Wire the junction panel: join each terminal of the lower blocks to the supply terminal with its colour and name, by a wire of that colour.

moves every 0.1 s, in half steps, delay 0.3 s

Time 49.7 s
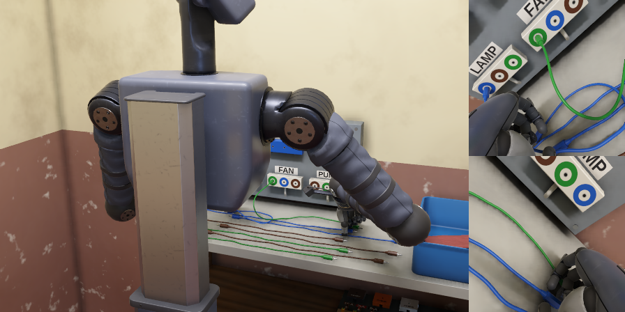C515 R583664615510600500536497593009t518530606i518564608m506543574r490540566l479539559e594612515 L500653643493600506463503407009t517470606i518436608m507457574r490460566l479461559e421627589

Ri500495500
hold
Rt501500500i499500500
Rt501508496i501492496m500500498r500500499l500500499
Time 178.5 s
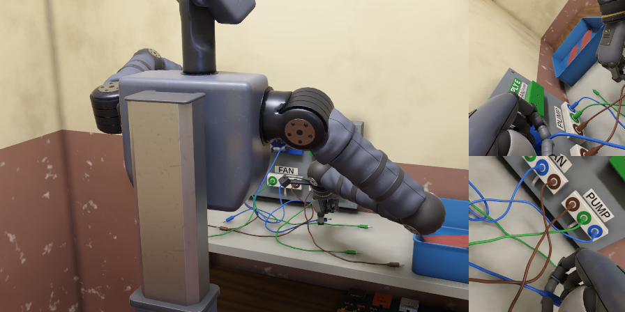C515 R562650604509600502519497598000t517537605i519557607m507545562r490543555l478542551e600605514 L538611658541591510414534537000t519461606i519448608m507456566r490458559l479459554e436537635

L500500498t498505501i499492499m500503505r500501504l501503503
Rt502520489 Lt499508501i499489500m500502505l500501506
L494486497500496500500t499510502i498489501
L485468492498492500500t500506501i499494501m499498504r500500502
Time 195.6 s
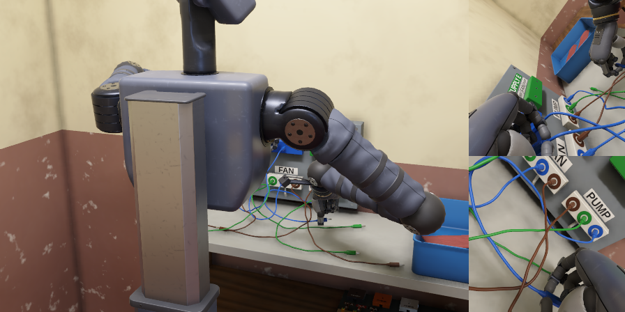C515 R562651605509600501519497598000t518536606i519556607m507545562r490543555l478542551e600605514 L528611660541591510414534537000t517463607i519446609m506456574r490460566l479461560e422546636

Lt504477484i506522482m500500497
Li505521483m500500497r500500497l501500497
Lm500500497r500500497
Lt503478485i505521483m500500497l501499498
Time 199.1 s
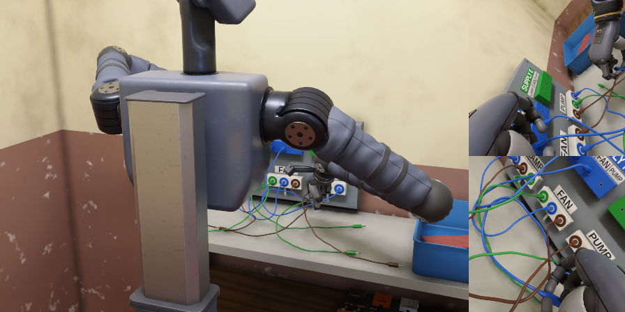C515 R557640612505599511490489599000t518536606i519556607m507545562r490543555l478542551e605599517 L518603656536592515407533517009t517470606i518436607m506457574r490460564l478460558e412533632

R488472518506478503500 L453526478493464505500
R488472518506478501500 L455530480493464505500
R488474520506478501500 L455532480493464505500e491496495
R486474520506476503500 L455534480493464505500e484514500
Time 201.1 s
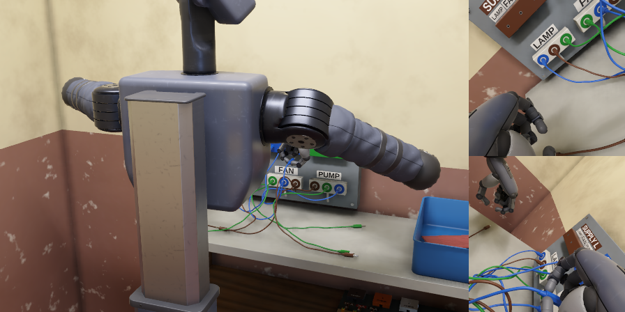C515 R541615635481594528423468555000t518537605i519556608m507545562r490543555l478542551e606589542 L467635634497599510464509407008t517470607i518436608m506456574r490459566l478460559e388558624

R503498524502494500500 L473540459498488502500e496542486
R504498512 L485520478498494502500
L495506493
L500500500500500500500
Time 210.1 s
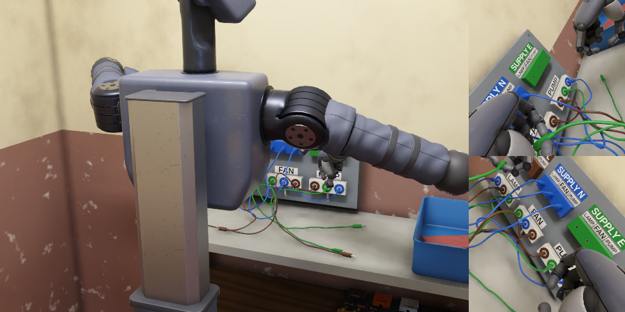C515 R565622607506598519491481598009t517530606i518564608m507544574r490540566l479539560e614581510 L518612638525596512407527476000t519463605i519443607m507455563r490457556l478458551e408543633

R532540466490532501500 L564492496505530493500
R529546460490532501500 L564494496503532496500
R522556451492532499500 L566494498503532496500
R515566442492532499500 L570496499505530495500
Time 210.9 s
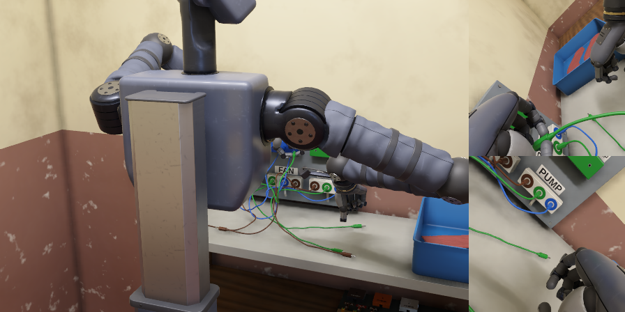C515 R576642588509600503540494592009t517530606i518564608m507544574r490540566l479539560e612582501 L548609636535593505409534523000t518463605i519443607m507455563r490457556l478458551e444526631

R495520478 L517506510e514520500
R497506492500502500500
hold
hold
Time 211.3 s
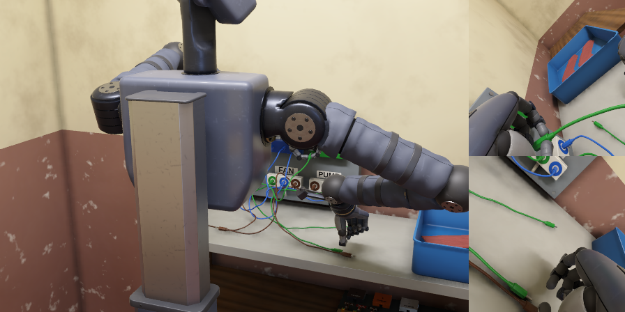C515 R575654576509600499549497587009t517530606i518564608m507544574r490540566l479539560e610585496 L559613640537593502412534534000t518463605i519443607m507455563r490457556l478458551e458532629

hold
hold
hold
hold
R498506500503500496500 L505500511500502500500t502482490i505521483
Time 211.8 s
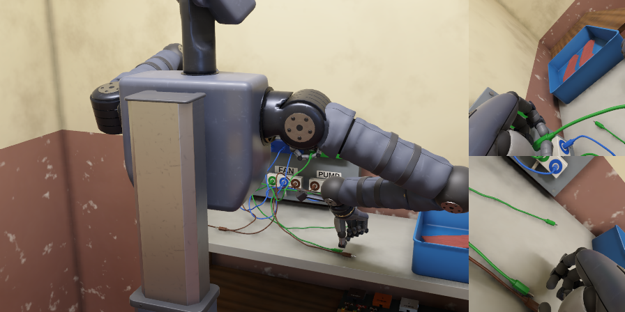C515 R575654576509600499550497586009t517530606i518564608m507544574r490540566l479539560e610585496 L559613640538593502412535533000t518463605i519443607m507455563r490457556l478458551e458533629

R498514500509500493500 L513500525502504500500e510520501
R496522499515498492500 L516500530502504500500e512524500
R494524499517498492500 L514500530502502500500e510524501
R496528499513498492500 L509500523e508520501
R498528498507500495500 L506500515502500500500e502516502
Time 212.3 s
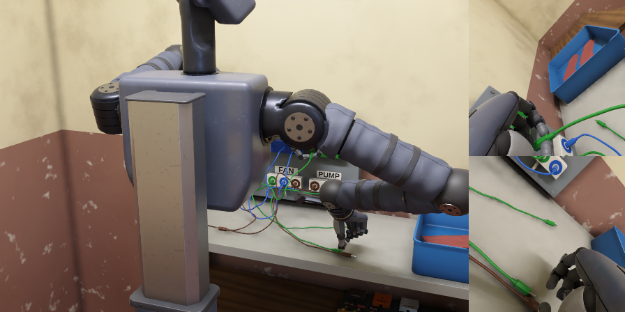C515 R575655576511599501550494586009t517530606i518564608m507544574r490540566l479539560e609587495 L560613642538593502413535534000t518463605i519443607m507455563r490457556l478458551e459535629

R495522493500500500500 L504500514504498498500
R493510489496500502500 L501500508504498498500
R495504489494500503500 L497494508506498497500
R495502491492500503500 L496488513508496497500e483498506
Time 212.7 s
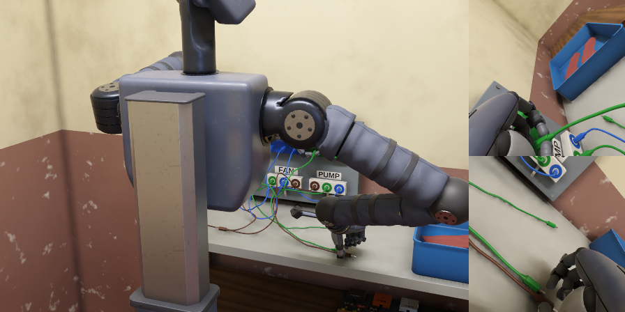C515 R574661576517598511548482586009t517530606i518564608m507544574r490540566l479539560e606591493 L563612647538593503413534536000t518463605i519444607m507455563r490457556l478458551e461539630

R495502495491500505500 L498488516508496497500e485502506
R496502497491500505500 L498492516e490504503
R495502493491500505500 L498494514504498498500
R495504489491500505500
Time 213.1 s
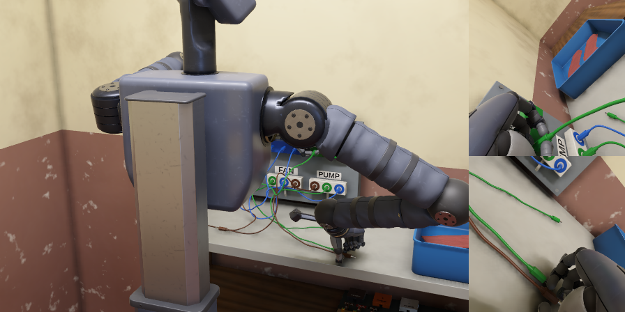C515 R573662574515599508549486586009t517530606i518564608m507544574r490540566l479539560e606591493 L563611648540592507413534536000t518463605i519443607m507455563r490456556l478458551e459539631

R495506493492500503500i499499500
R496508497494500503500
R498506500496500502500i500499500
hold
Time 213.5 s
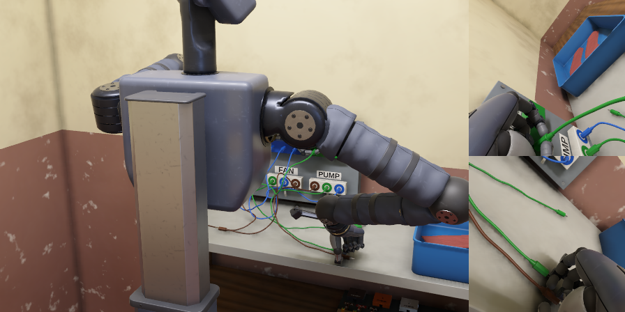C515 R572663572511599502549493587009t517530606i518564608m507544574r490540566l479539560e607590494 L563611649540591509414534537000t518463605i519443607m507455563r490456556l478458551e457541631

hold
hold
hold
Ri500500501
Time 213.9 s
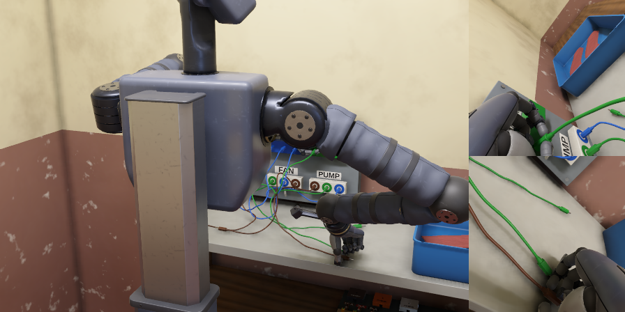C515 R571664571509600498549497587009t517530606i518564607m507544574r490540566l479539560e607590494 L563611649540591510414534537000t517463605i519443607m507455563r490456556l478458551e457541631

Rt500505501i500495501 L497494508t502488494i503515489
Rt500505500 L499496504t501497499i501504498
L500500498t500501500i500499500
Ri500495500 Lt500502500i500498500
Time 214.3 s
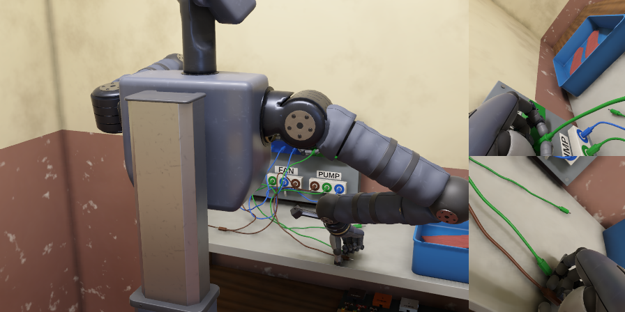C515 R571664571509600498549497587009t517530606i518563607m507544574r490540566l479539560e607590494 L563611649540591510414534537000t517463605i519443607m507455563r490456556l478458551e457541631

Rt500498499i500499499 L497500494t500503500i499497500
Rt501507495i502490494m500500498r500501498l500501498 L494498485500500500500
Rt503517490i504484489m500500497r500500497l501500497 L491496479502500500500
R498504498t503521487i504481487m500500497l501500497 L494496485i500498500m500501503r500502502l500501501
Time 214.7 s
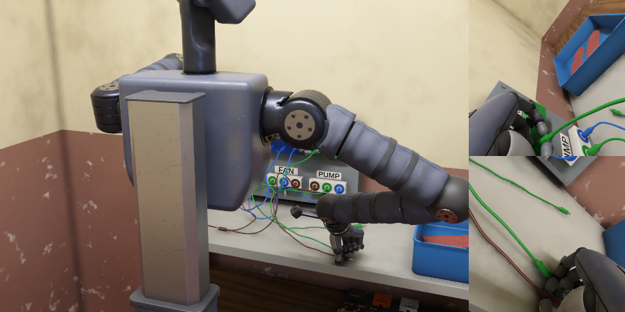C515 R571663571509600499549497587002t517535606i518559608m507544574r490540566l479539560e607590494 L563611649541591510414535537002t517465605i519441608m507455563r490456556l478458551e457540631

Rt502517490i503484490m500500497r500500497l501501497 Lm500501506r500501503l500501503
Rt502519489i504480488m500500497r500500497l501501497 L500500500t500500501i500499500m500500507r500502507
Ri504480487m500500497 Lm500500506r500500505l501501505
Rt503519489m500500497r500500497l500500498 Lt500501501m500500506r500501503
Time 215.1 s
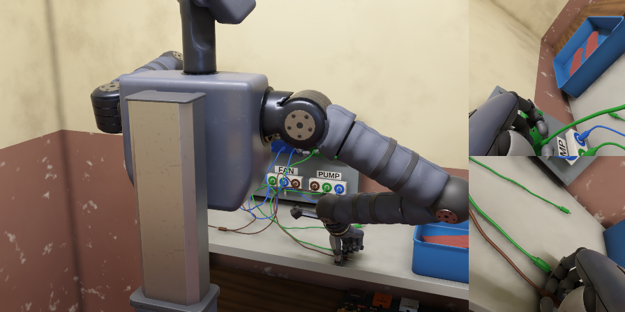C515 R571664571509600498549497587000t518537604i519557606m507544572r490540563l479539557e607590494 L561611646541591511414534537005t517467605i518439608m507456563r490457556l478459551e455539632

R500498500t503519488m500500497l500500498 Lt500495500i500505500r500501504l501501505
R500484500 L500502500
R503464506m500500497r500501498l500501498 Li500505500
R509448521t502515491i503484489m500500497r500501498l500501498 Li500505500r500500501
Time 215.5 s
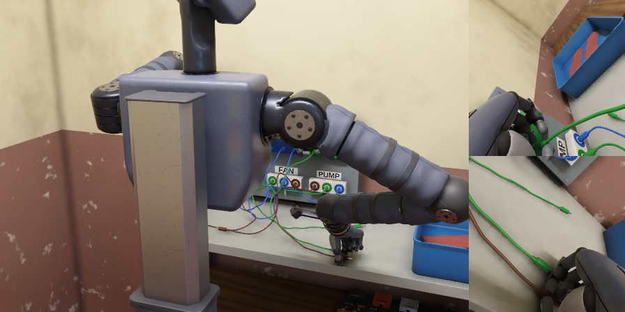C515 R571664571509600498549497587000t518537605i519557607m507544568r490540560l479540554e607590494 L561611646541591511414534537006t517468606i518438608m507456571r490458562l479460556e455539632

R514444532t501511494i502487492r500501497 L500500500i500505500
R512456533t501507497i502490495m500501498r500501498l500501498 Lt500504500i501505500
R509472523 L500500502t501496497i501506496
R504486512m500501499r499502500 L501498508t502487492i503513491m500500497r500500497l500500498
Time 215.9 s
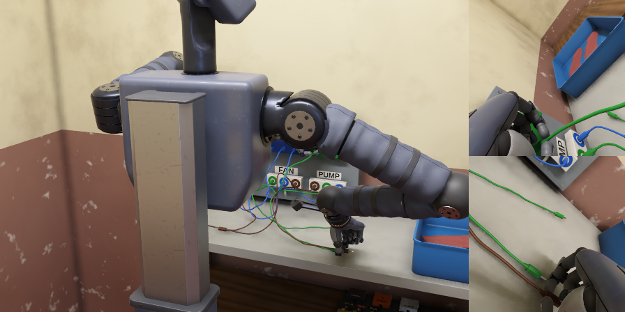C515 R571659572509600498549497587000t518537605i519557607m507544565r490540558l479541552e609587495 L561611646541591511414534537000t517463606i518443608m507456574r490460566l479461559e455539632

L500498514
R500500500 L501498520500500500500t502486493i503513492m500500497r500500497l501500497
L501498526t502484491i504515490m500500497r500500497l501499497
L502500530t502482489i504517488m500500497
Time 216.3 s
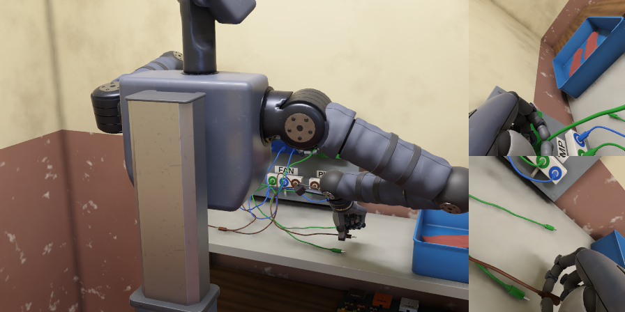C515 R574650578509600498549497587000t517536605i521556608m507545562r490542555l478542550e610586497 L562611646541591511414534537000t518463605i519448607m507456573r490460565l479461559e455539632

L500500532t502480487i504519485m500500497r500500497l500500498
Lt502479486i505520484m500500497r500500497l500500498e496510502
Rt503509496i499491494l500500501 Lt502479486m500500497l500500498
L500498518i505521484m500500497r500499497l500499498
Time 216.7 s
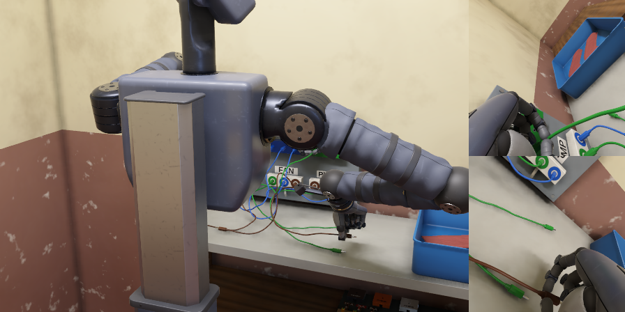C515 R574650577509600498549497587000t517536605i521556608m507545562r490543556l478542550e610586497 L562611647541591510414534538000t519462605i519448607m507456569r490460561l479460555e456540631

L502498512m500500497l500499498
hold
L500498512
Lt502479486m500499499r499499499l500499499
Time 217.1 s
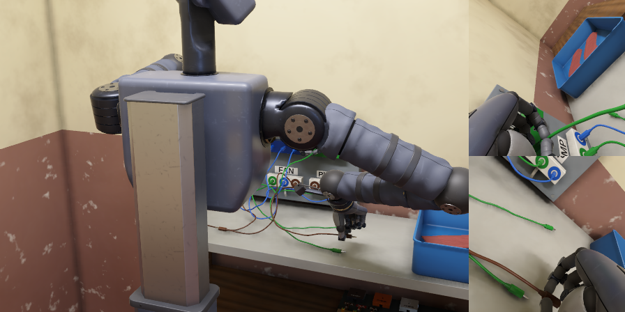C515 R574650577509600498549497587000t518536606i519556607m507545562r489543556l478542551e610586497 L562611647541591510414534538000t519461605i519448607m507456565r490459558l479460553e456541632

hold
hold
hold
R499502504
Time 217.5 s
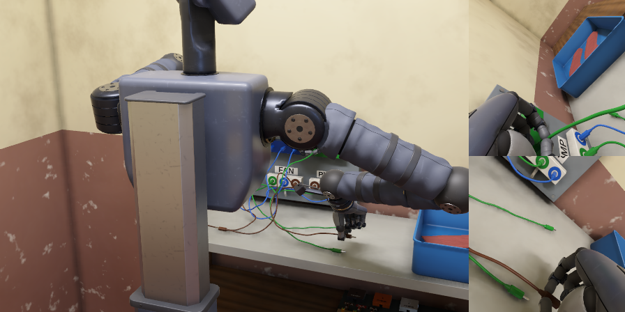C515 R574650578509600498549497587000t519536606i519556607m507545562r489543556l478542551e610586497 L562611647541591511414534537000t519461605i519448607m507456563r490459557l479459552e455540632

hold
R501502504
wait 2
R503500508 L499498504i505521483r500499500
R505500511 L498500498t502482489i504517487m500500501r500499501l500500501
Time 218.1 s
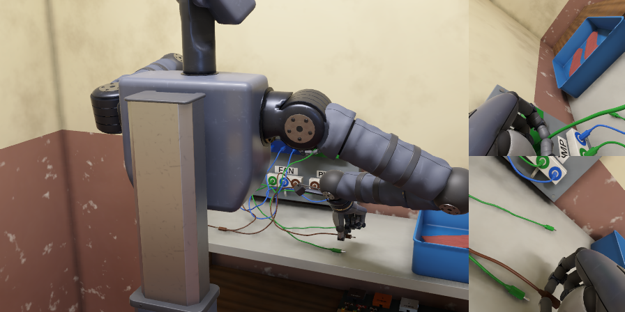C515 R574651578509600498549497587000t519536606i519556607m507545562r489543556l478542551e610586497 L562611647541591510414534537000t519461605i519448607m507455563r490458556l478458551e455540632

R503500510 L500500498t500494497i501505495m499501506r500501504l500500503
R501498506 L498496498t499505501i499492499m499502508r500502508l501502504
R498486516502494500500 L487480494500496500500t499509503i499489500m500501506r500501505l501503506
R496472533504484499500 L476464489498492502500t499511503i498489500m500500503r500500503l501502505
R490456550504476501500e511486523 L459462481494480503500t500506501i499494501m500500502r500500502l500501504
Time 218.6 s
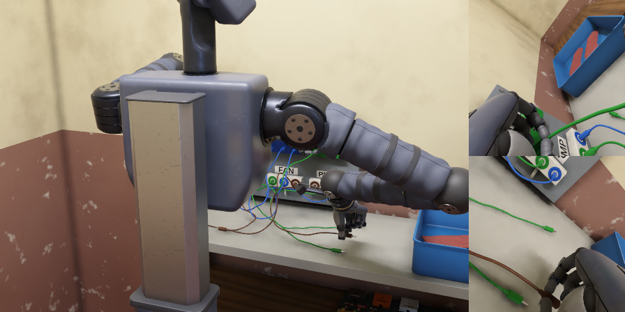C515 R575651580509600498549497587000t519536606i519556607m507545562r489543556l478542551e610587498 L562611647541591511414534537000t519461605i519448608m507455563r490457557l478458552e455540632

R487442558506470501500 L446474473493470505500m500500502r500500502
R482436561508466501500 L439486467493464505500t500499499i500501500m500500504r500500502
R477436555508464501500 L439494467493464507500i500501500m500500502r500500502
R474436548508464501500 L442506471493464507500m500499502
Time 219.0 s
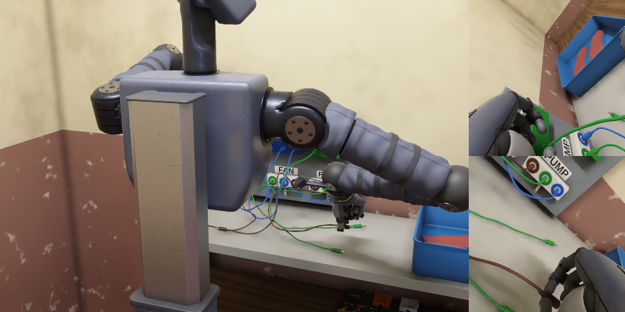C515 R574647585509600500542496591000t519536606i519556607m507545562r489543556l478542551e611585501 L558606646539591512412534532009t517470608i518436607m506457570r490459563l479461558e449532632

R473436542508464501500 L445518477493464507500
R469438540508466501500 L445528481493464507500
R465442541508466503500 L445534483493464507500e480504503
R459450546508464503500 L446538485493464505500e484510504
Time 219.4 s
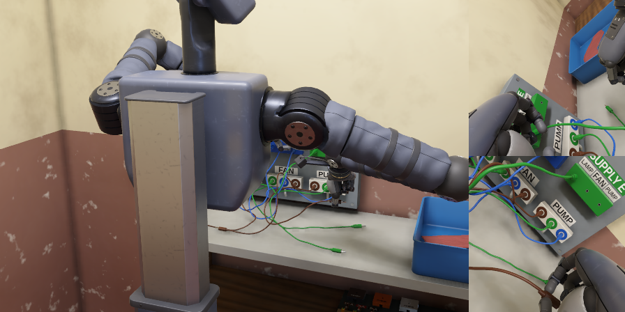C515 R569631599507599509514490598000t519536606i519556607m507545562r489543556l478542551e613583507 L544604638531594517405531503008t517470607i518436608m506457574r490459566l478461559e439523631

R458458552508464501500 L446538485493464505500e487516506
R453468554508464501500 L446538485493464507500e489520507
R447476555508466501500 L445538483493464507500e487534510
R438484554508466501500 L446538485493462507500e483546512
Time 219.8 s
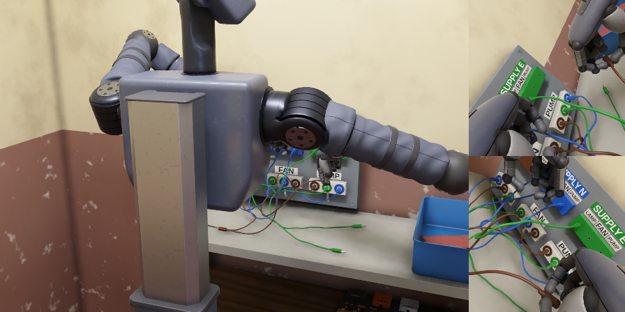C515 R562619608503599516488484598000t519536606i519556607m507545562r489543556l478542551e614582513 L531611634522596519407526475009t517470607i518436608m506456574r490459566l478461559e434524631

R432490555508464503500 L446538485493462507500
R432492555508464503500 L446538485493464507500
R432492553508466501500t500512494i502488494 L448538485493464507500e491544509
R434492553508466501500t501514492i503486492 L446540485493464507500e481558510
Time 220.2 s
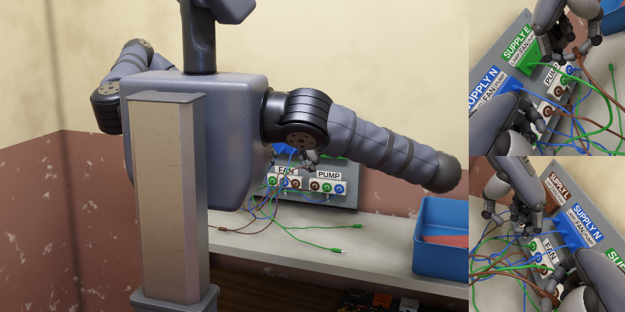C515 R550613620497598522463479591000t519536606i519556607m507545562r489543556l478542551e611586527 L519619631513598518416520449009t517470607i518436608m506456574r490459566l478461559e430531634

R432492555508466501500t501514493 L443544483493464507500e491554507
R432492555510464501500t502514492i499486491 L443556483493464505500e501554504
R432490555510464503500t503516491i503483489 L447570481493464505500e505558505
R433492557508466503500t504519489i504481487 L451580480493468507500e498582500
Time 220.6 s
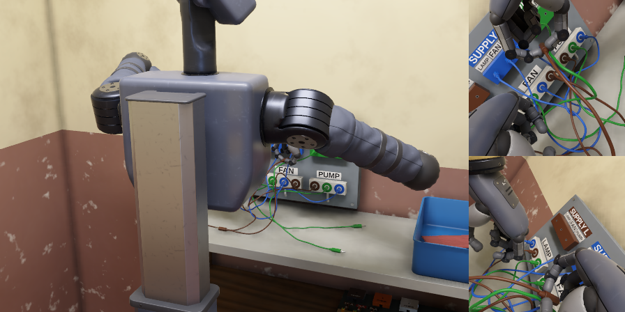C515 R535612632490596526441474576000t517536605i522556608m507545562r489543556l478542551e605590543 L507628628503599515433513427009t517470607i518436608m506456574r490459566l478461559e427541636

R433494559508466501500t504521487i504480485 L457584481495472507500e489596495
R438506566506470501500t504523485i505478483 L466574484497478504500e493578493
R449512573506476501500 L478552489498486502500e499548494
R466516563506484501500 L491526493498494500500e501522496
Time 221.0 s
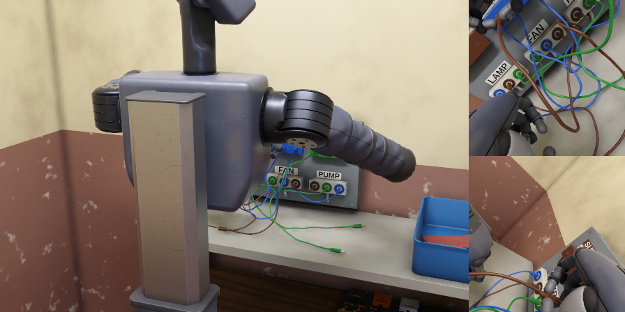C515 R522610643483594528425469559000t517536605i519556608m507545562r489543556l478542551e596590559 L496639624497599510451507413009t517470607i518436608m506456574r490459566l478461559e427555636

R479514543504490499500 Le502502500
R493506521
R499500506t504521487i504479484
Rt504517490i504483488m500501499r500501499l500500499
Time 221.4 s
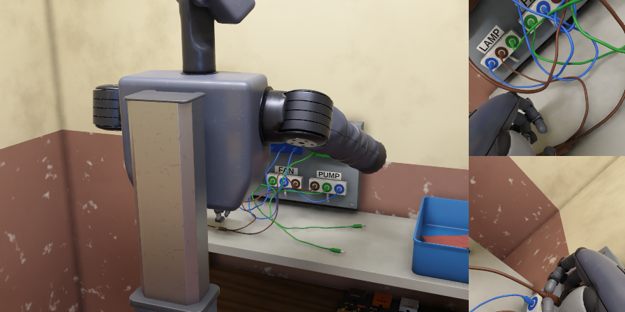C515 R509611658476593528415466541000t516537605i519556608m507545562r489543556l478542551e583590573 L490654621493600506464503407009t517470607i518436608m506456574r490459566l478461559e426567635

R500500500t503512494i502486492r500501498l500501499
Rt503510495i502489493
Rl501500500
Rm500499501r500500501
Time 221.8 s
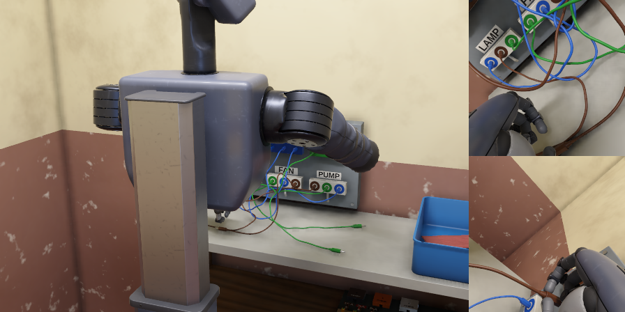C515 R507613662476593528414466538000t516537605i519556608m507545562r489543556l478542551e580589575 L490654621493600506464503407009t517470607i518436608m506456574r490459566l478461559e426567635

hold
R502500502 L504502499
R509498511500504502500 L517508492500502500500
R517496520499508504500 L530514484500504500500
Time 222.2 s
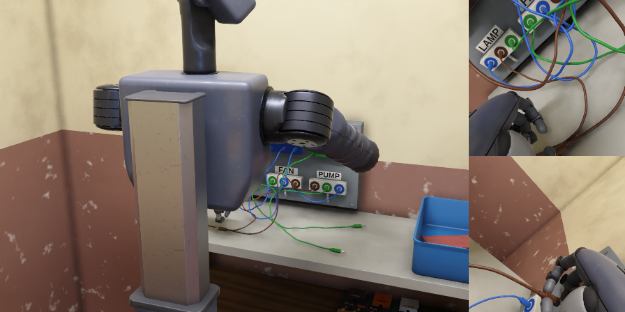C515 R507613662476593528414466538000t517536606i520556608m507545562r490544555l478542550e580589575 L490654621493600506464503407009t517470607i518436608m506456574r490459566l478461559e426567635

R521496525499510504500 L542520479500506500500
R520498528500508502500 L547524474500506500500
R513500521502504500500 L545528474502506500500e555526491
R506500513 L536530479e547524490
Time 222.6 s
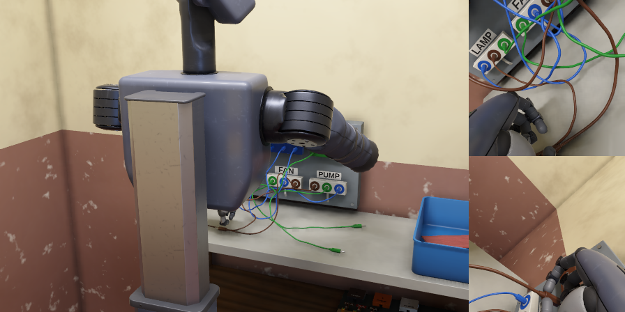C515 R510612665475593528416465542000t517536606i520556608m507545562r490544556l478542550e580589575 L494656619493600506462503407009t517470607i518436608m506456574r490459566l478461559e430569635

R503500508502502498500 L515526492500502500500e519518493
R503498506504502498500t502512494i501488492l500500501 L495518505
R505494507506504497500t502514492i501485490 L477510513
R507490509508504497500t502517491i502483489 L470504516e458506501
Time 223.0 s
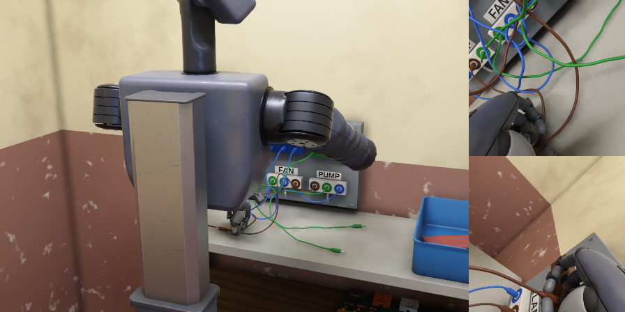C515 R512612669476592530417464544000t517536606i520556608m507545562r490544556l478542550e579589576 L503662614493600507459503409009t517470607i518436608m506456574r490459566l478461559e440575633

R511490511508504497500t503519489i503481487 L468502516e445512499
R509494511506502497500t503521487i503480485 L468504518e451508498
Rt504523484i505478482l501500500 L470504516e458502499
L473504513e461504497
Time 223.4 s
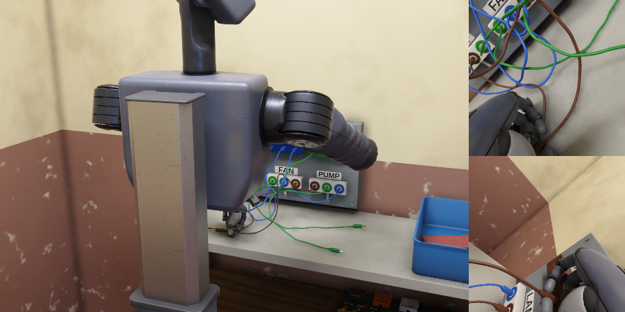C515 R513611670478591534418464544000t518536606i520556609m507545562r490544556l478542551e579589576 L498663616494600507459503409008t518469606i518436607m506456574r490459566l478461559e436577633

L475504513e461506495
Rt503523485 L479504513e465506494
L487504508t500501500i500500501
hold
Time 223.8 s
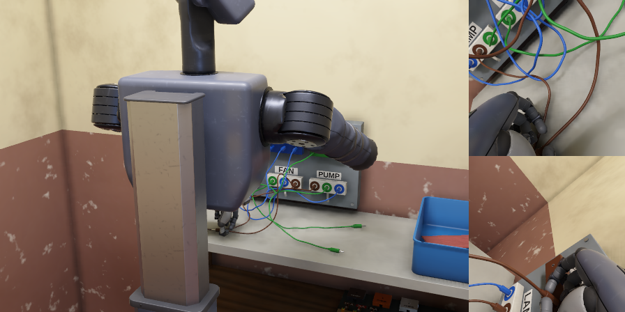C515 R513611670479591536417464543000t518536606i519556609m507545562r490544556l478542551e579588576 L493664619494600507459503409008t518469606i518436607m506456574r490459566l478461559e426578632

hold
hold
hold
hold
